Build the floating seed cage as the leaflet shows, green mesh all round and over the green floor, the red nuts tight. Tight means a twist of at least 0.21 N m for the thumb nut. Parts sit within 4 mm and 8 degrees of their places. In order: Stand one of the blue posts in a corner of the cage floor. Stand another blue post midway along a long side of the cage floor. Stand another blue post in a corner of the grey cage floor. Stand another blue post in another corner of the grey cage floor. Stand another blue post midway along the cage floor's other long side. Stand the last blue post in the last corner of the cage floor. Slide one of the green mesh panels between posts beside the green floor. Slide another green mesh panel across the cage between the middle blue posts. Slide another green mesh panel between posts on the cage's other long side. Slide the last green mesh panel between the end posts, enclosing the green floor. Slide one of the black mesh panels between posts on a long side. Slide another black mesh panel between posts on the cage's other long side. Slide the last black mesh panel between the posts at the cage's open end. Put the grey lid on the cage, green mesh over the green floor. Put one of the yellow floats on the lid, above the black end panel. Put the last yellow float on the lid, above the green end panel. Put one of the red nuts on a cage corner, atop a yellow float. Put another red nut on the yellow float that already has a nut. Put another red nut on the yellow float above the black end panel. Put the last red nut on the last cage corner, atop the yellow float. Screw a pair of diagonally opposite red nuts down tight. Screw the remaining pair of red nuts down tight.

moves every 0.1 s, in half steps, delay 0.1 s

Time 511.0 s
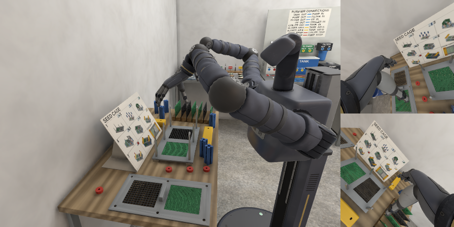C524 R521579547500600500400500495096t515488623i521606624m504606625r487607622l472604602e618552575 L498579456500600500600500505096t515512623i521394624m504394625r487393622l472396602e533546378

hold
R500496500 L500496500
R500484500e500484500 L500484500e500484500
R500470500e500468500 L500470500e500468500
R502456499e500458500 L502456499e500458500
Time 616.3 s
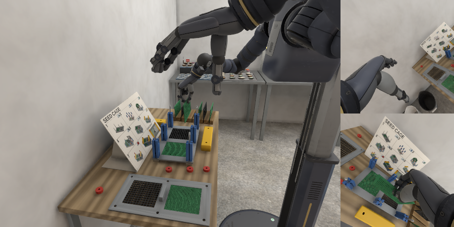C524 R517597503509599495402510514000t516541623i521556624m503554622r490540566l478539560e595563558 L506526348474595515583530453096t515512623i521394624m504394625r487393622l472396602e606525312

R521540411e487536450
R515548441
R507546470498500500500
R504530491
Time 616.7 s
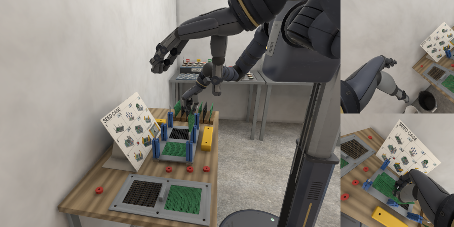C524 R521606486509599495401510513000t516541623i521556624m503554622r490540566l478539560e592571547 L506526347474595515583530453096t515512623i521394624m504394625r487393622l472396602e606525312

hold
R500500500
hold
hold
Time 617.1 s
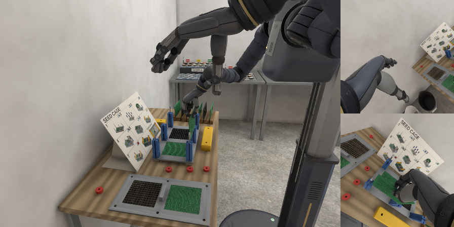C524 R521608485509599494401510513000t516541623i521556624m503554622r490540566l478539560e593573546 L506526348474595515583530453096t515512623i521394624m504394625r487393622l472396602e606525312

hold
hold
R502510502502496508500
R502518500503492514500
R504512499500494510500
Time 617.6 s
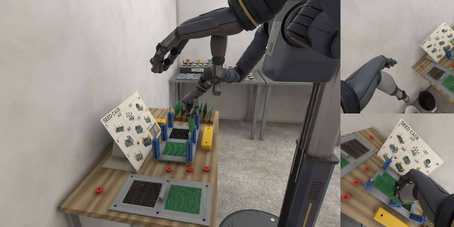C524 R521609485507600495401507512000t516541623i521556624m503554622r490540566l478539560e594573546 L506526348474595515583530453096t515512623i521394624m504394625r487393622l472396602e606525312

hold
hold
hold
hold
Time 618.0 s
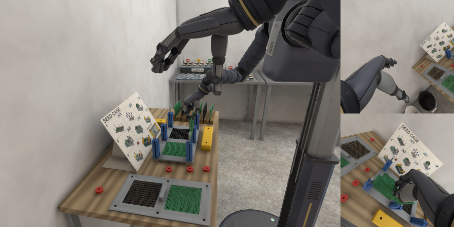C524 R522610485502600495400503509000t516541623i521556624m503554622r490540566l478539560e597573547 L506526348474595515583530453096t515512623i521394624m504394625r487393622l472396602e606525312

hold
hold
R498502502
R498504502
R500506500
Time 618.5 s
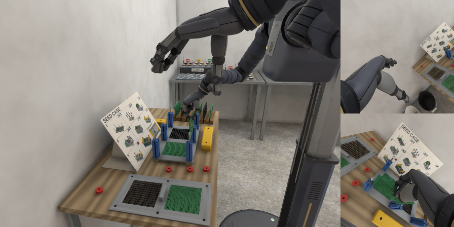C524 R521611485503600495400503509000t516541623i521556624m503554622r490540566l478539560e597573547 L506526348474595515583530453096t515512623i521394624m504394625r487393622l472396602e606525312

R500508500
R500508500
R502508500
R502506500
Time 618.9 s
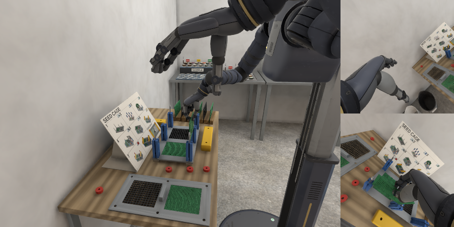C524 R521612485503600495400503509000t516541623i521556624m503554622r490540566l478539560e597573547 L506526348474595515583530453096t515512623i521394624m504394625r487393622l472396602e606525312

hold
hold
hold
R500514500
R500530500
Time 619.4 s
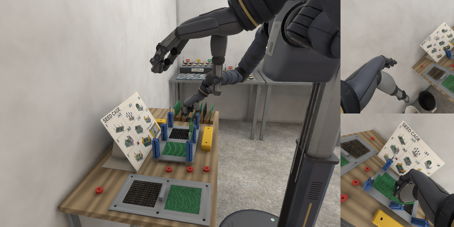C524 R521613485502600495400503509000t516541623i521556624m503554622r490540566l478539560e598573547 L506526348474595515583530453096t515512623i521394624m504394625r487393622l472396602e606525312

R500538500
R500540500500500502500
R502542500
R502544502
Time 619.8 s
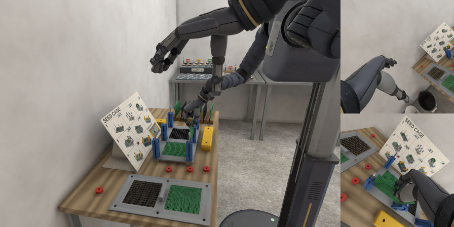C524 R521622485502600495400502509000t516541623i521556624m503554622r490540566l478539560e600574545 L506526348474595515583530453096t515512623i521394624m504394625r487393622l472396602e606525312

R500544502500500502500e505504495
R500542500e503504495
R500538500
R500534500
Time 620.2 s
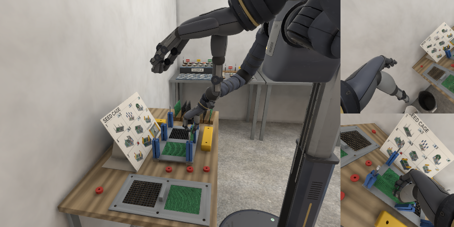C524 R521631485501600495400502509000t516541623i521556624m503554622r490540566l478539560e601576544 L506526348474595515583530453096t515512623i521394624m504394625r487393622l472396602e606525312

R500526500500502502500
R500516500
hold
hold
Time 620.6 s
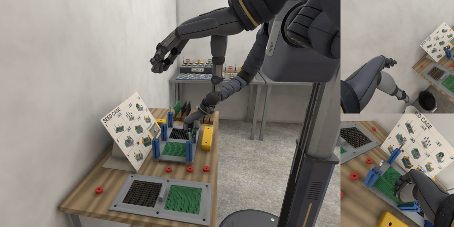C524 R521636485500600496400501510000t516541623i521556624m503554622r490540566l478539560e602577542 L506526348474595515583530453096t515512623i521394624m504394625r487393622l472396602e606525312

hold
Rt501512495i500493497m501495497
R500498500t500504498i500498499m500498499
Rt500499500i500501500m500501500
R500494500t500498500i500502500m499502500
R499480504t500498500i500502500m500502500
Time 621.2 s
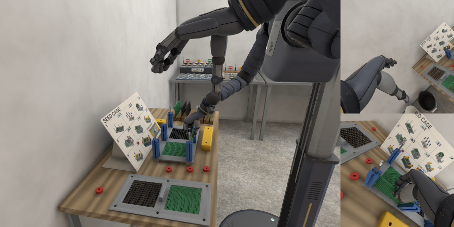C524 R521636485501600496401501510001t516540623i521557624m503555623r490540566l478539560e602577542 L506526348474595515583530453096t515512623i521394624m504394625r487393622l472396602e606525312

R498464511
R496450530502500500500
R494446553504502499500t500497501m501501501
R491456578505504497500t500496501i501501501m502503502e500462553
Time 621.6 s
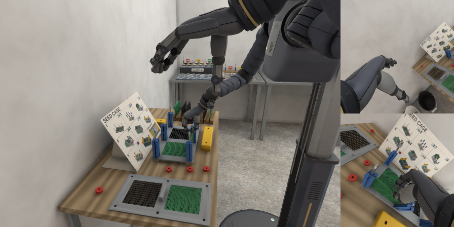C524 R521629488500600496401501510004t516538623i521558624m503556623r490540566l478539560e602575546 L506526348474595515583530453096t515512623i521394624m504394625r487393622l472396602e606525312

R489472595505504497500t499496500i502502501m502504502e503456557
R487486604507504496500t499497500i502502501e508456554
R489496603507506496500m501502501e510458545
R486498602507506496500
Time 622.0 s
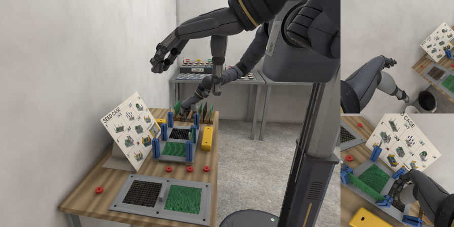C524 R519622508503600501401502513011t515534624i523560625m505560625r490540566l478539560e603566557 L506526348474595515583530453096t515512623i521394624m504394625r487393622l472396602e606525312

R488500601507504496500
R489500603507504496500
R487500604507506496500
R487500604507506496500
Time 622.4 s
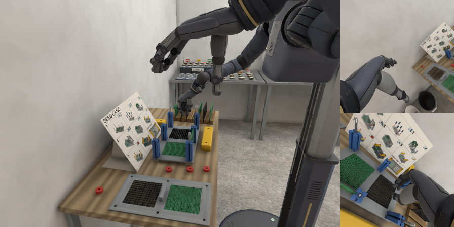C524 R516622531506600506402504517013t515533624i523561625m506561625r490540566l478539560e606558565 L506526348474595515583530453096t515512623i521394624m504394625r487393622l472396602e606525312

R489500603507504496500
R489500603507504496500
R489500603507504496500
R489500603509506496500
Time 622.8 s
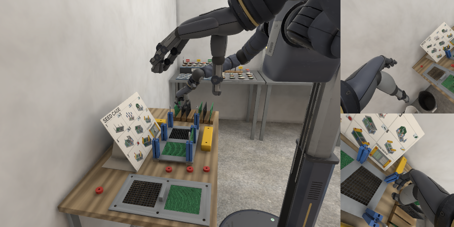C524 R513622554509599511402507521013t515533624i523561625m506561625r490540566l478539560e606551570 L506526348474595515583530453096t515512623i521394624m504394625r487393622l472396602e606525312

R487500604509506496500e486478511
R486502602507504496500
R489502603507504496500
R488508601507504494500
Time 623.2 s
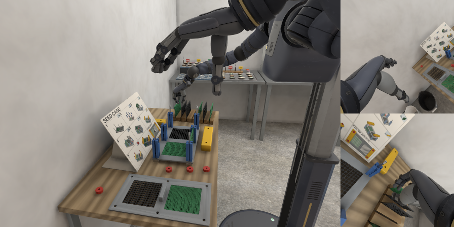C524 R511622577513598517404508525013t515533624i523561625m506561625r490540566l478539560e604547572 L506526348474595515583530453096t515512623i521394624m504394625r487393622l472396602e606525312

R488512601507504494500
R489520597505504497500
R489530589506502499500
R491536561
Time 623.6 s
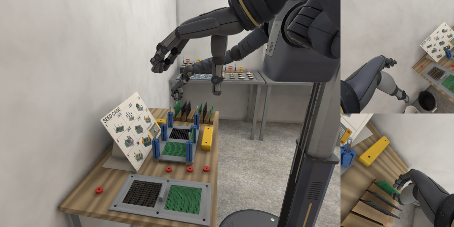C524 R508625599517596520405511528013t515533624i523561625m506561625r490540566l478539560e597547571 L506526348474595515583530453096t515512623i521394624m504394625r487393622l472396602e606525312

R495536534
R499524515
hold
hold
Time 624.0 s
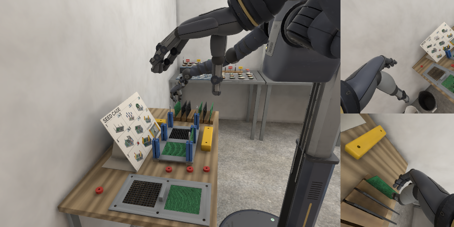C524 R507632608517596522405511529013t515533624i523561625m506561625r490540566l478539560e590549567 L506526348474595515583530453096t515512623i521394624m504394625r487393622l472396602e606525312

R500500498500502500500
R500500500
R500500500500500500500
hold
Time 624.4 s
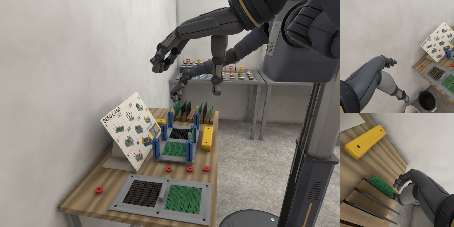C524 R507632608518596521405511529013t515533624i523561625m506561625r490540566l478539560e590550567 L506526348474595515583530453096t515512623i521394624m504394625r487393622l472396602e606525312

hold
R496514501500500498500
R493530504499500496500
R493536504499500496500
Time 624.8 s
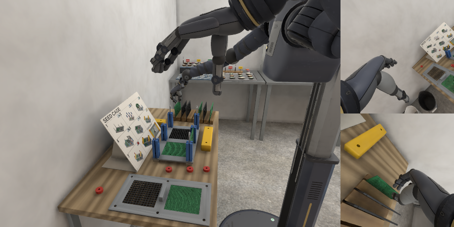C524 R507634609518596521405512529013t515533624i523561625m506561625r490540566l478539560e589550566 L507526348474595515583530453096t515512623i521394624m504394625r487393622l472396602e606525312

R497532503
R500518500500500498500
R502506500
hold
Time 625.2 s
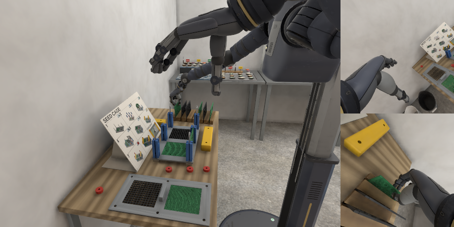C524 R506639609520596521405514529013t515533624i523561625m506561625r490540566l478539560e583552562 L506526348474595515583530453096t515512623i521394624m504394625r487393622l472396602e606525312

hold
hold
hold
Rt502512498i498491497m499492496
